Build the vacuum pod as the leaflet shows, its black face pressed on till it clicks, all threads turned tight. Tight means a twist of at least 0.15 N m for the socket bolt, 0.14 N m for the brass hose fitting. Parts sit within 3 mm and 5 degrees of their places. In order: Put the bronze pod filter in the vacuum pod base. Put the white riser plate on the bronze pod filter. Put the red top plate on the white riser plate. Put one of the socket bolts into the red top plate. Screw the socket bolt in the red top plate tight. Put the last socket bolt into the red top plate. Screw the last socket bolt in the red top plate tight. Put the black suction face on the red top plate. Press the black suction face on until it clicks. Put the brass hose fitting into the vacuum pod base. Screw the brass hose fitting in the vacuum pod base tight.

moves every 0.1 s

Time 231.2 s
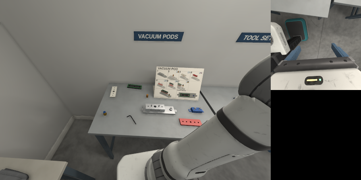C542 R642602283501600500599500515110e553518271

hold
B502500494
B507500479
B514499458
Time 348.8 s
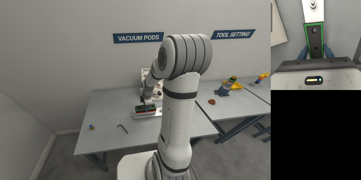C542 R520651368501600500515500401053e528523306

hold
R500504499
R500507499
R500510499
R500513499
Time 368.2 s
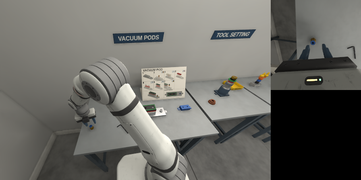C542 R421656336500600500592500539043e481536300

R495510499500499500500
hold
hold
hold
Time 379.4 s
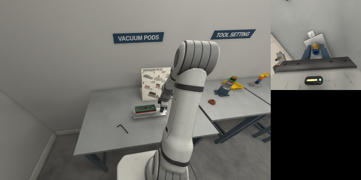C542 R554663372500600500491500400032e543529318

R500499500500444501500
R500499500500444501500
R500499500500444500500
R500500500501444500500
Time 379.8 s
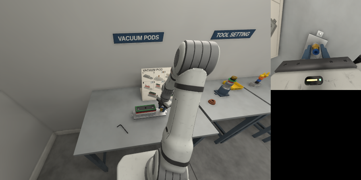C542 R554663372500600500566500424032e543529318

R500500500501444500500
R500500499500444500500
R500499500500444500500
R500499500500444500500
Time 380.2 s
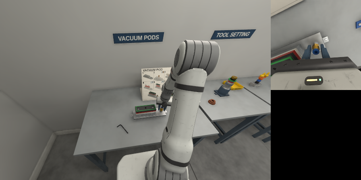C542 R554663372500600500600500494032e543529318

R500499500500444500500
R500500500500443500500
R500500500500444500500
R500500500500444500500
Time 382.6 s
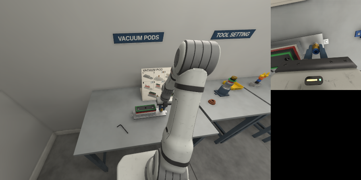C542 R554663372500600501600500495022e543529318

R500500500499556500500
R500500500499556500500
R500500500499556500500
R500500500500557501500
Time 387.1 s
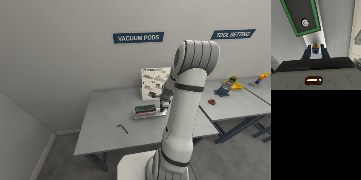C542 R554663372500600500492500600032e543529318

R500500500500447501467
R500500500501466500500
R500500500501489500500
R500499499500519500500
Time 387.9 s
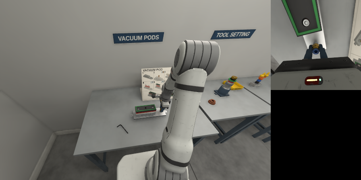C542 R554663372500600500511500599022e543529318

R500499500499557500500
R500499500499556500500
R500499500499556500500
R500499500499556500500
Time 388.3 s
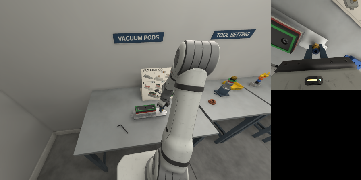C542 R554663372500600501579500561022e543529318

R500499500499557500500
R500499500499557500500
R500499500499556500500
R500499500499556500500
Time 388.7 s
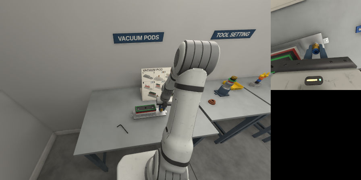C542 R554663372500600501600500495022e543529318

R500499500499556500500
R500499500499557500500
R500499500500557500500
R500499500500556500500
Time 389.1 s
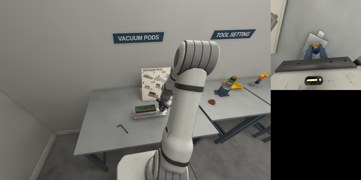C542 R554663372500600500557500418022e543529318

R500499500500556501500
R500499500500556501500
R500499500500556500500
R500499500500557500500
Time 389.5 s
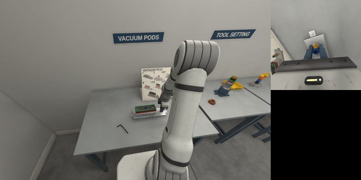C542 R554663372500600500482500402022e543529318

R500499500500557501500
R500499500500556500500
R500499500500556500500
R500499500500557500500
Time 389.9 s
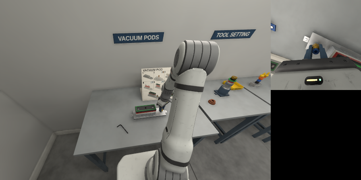C542 R554663372500600500416500445022e543529318

R500499500500553500500
R500499500500534500500
hold
hold
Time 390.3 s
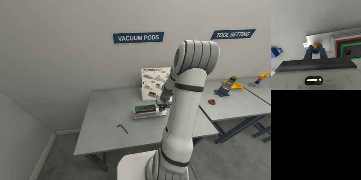C542 R554663372500600500400500493022e543529318

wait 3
R500498500
hold
hold
R500498500500500500510
R500498500500496500500
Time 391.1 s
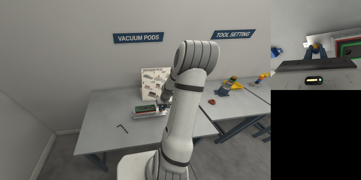C542 R554663372500600500400500492027e543529318

R500498500500478501500
R500500499500459501500
R500501499500450500500
R500500499500448500500
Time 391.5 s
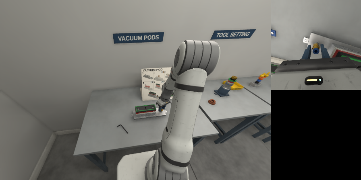C542 R554663372500600500420500440032e543529318

R500500500500447500500
R501500500500447500500
R500500500500447500500
R500499500500447500500
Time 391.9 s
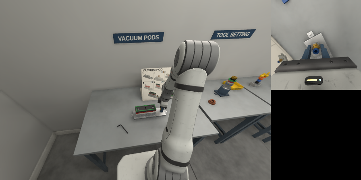C542 R554663372500600500483500401032e543529318

R500499500500447501500
R500500500500447501500
R500500500500447500500
R500500500501447500500
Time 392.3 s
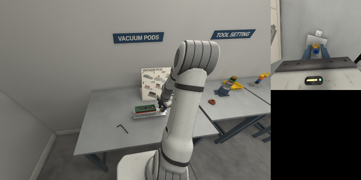C542 R554663372500600500556500417032e543529318

R500500500501447500500
R500500499500447500500
R500500500500447500500
R500499500500447500500
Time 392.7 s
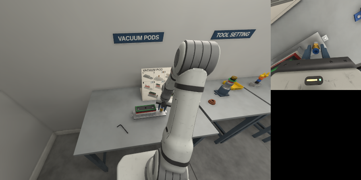C542 R554663372500600500595500469032e543529318

R500500500500447500500
R500500500500447500500
R500500500500447500500
R500499500500447500500
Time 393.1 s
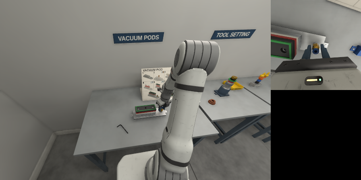C542 R554663372500600500586500551032e543529318

R500499500500447500500
R500500500500451500467
R500500500500468500500
R500500499500490500500
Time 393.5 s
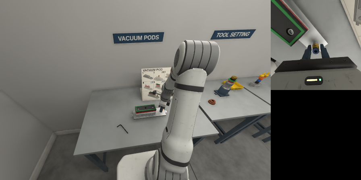C542 R554663372500600500545500589026e543529318

R500500500500520500500
R500500500500543500500
R500500500500555500500
R500500500500557500500
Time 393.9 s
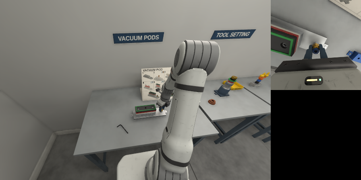C542 R554663372500600500582500557022e543529318

R500500500500557500500
R500500500500557500500
R500500500500557500500
R500500500500557500500
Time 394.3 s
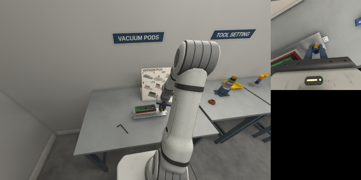C542 R554663372500600500595500470022e543529318

R500500500499557500500
R500500500499558500500
R500500500499558500500
R500500500499556500500
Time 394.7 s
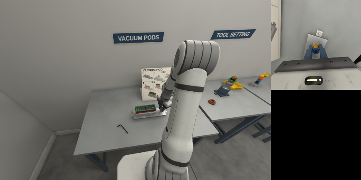C542 R554663372500600500543501410022e543529318

R500500500499551500500
R500500500499546500500
R500500500499539500500
R500500500499533500500
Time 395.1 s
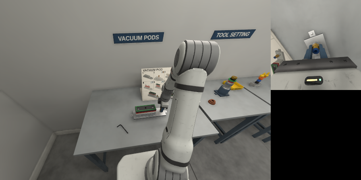C542 R554663372500600501482501402022e543529318

R500500500499527500500
R500500500499522500500
R500500500499516500500
R500500500499512500500
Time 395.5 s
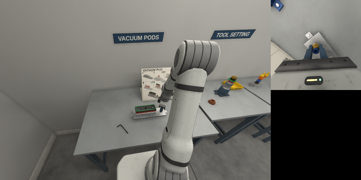C542 R554663372500600501455501411022e543529318

R500500500499508500500
R500500500499506500500
hold
hold
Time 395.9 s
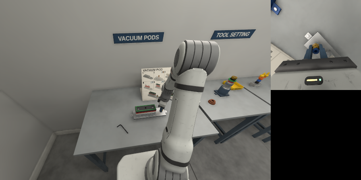C542 R554663372500600501450501414022e543529318

R500500500499501500518
hold
hold
hold
hold
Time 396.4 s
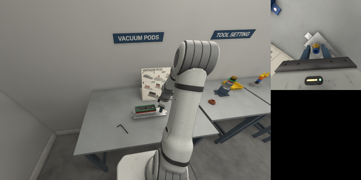C542 R554663372500600500449500414040e543529318

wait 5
R500500499
hold
hold
hold
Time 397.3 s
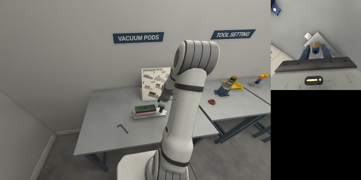C542 R554663372500600500449500414040e543529318

R500492500
R500482500500500500539
R500467498
R499456494
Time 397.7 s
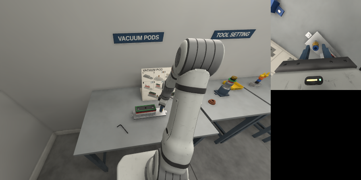C542 R554656372500600500449500414046e542526313

R497448484
R494447474
R493452468
R493459469500500501500
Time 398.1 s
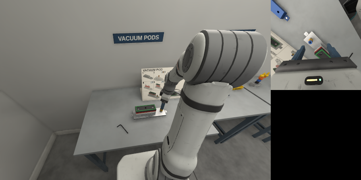C542 R552635363500600500449500414079e537518291

R495471475
R497481483
R498491492
hold
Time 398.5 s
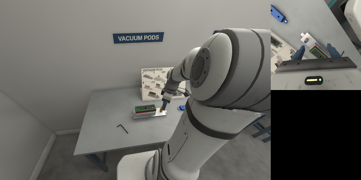C542 R551626355500600500449500414079e535516278

hold
hold
hold
hold
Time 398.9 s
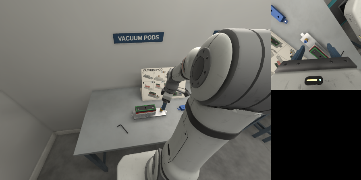C542 R551626355500600500449500414079e535516279

hold
hold
hold
hold
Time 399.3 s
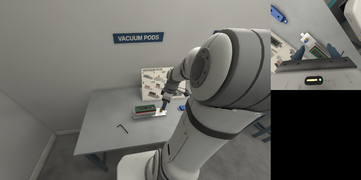C542 R551626355500600500449500414079e535516279

hold
hold
hold
hold
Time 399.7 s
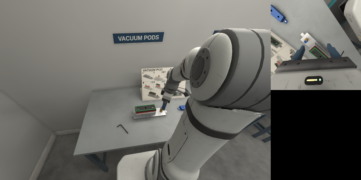C542 R551626355500600500449500414079e535516279

done
